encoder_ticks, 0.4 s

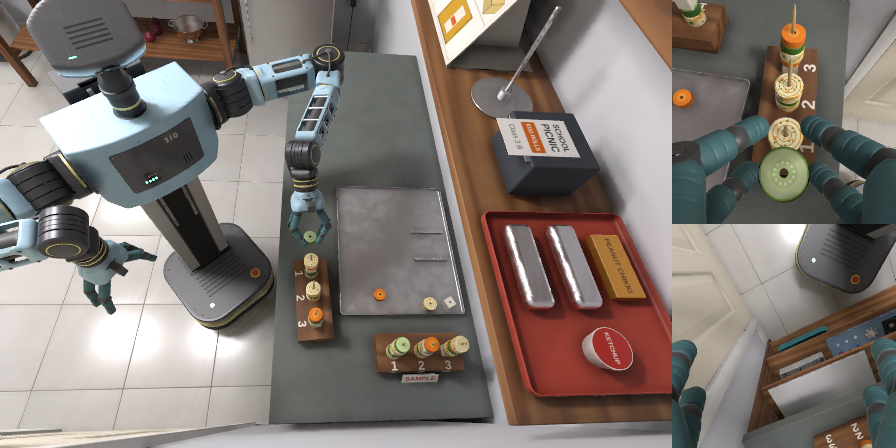R joints 143 70 -116 138 -61 94 132, 302 -219 273, 0 0 -100, -39 92 0, 112, tips 19 -66 131, 19 66 131, -19 66 131, -19 -66 131. L joints 109 76 -109 135 -109 52 -55, 466 175 209, 54 -34 -77, -53 -85 0, 20, tips 19 18 130, 19 -18 130, -19 -24 131, -19 24 131. Torso joints 736. Base. Camera 765 -105 1027, -31 38 -87, 68 73 8
3676,2840,723,3621,1357,3112,3555,112,19,-66,131,19,66,131,-19,66,131,-19,-66,131,3289,2907,810,3587,810,2638,1423,20,19,18,130,19,-18,130,-19,-24,131,-19,24,131,736,0,0,2048

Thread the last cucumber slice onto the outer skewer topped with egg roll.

3675,2841,722,3621,1356,3111,3554,112,19,-66,131,19,66,131,-19,66,131,-19,-66,131,3307,2811,779,3514,810,2609,1455,20,19,18,130,19,-17,130,-19,-18,130,-19,18,130,736,0,0,2048
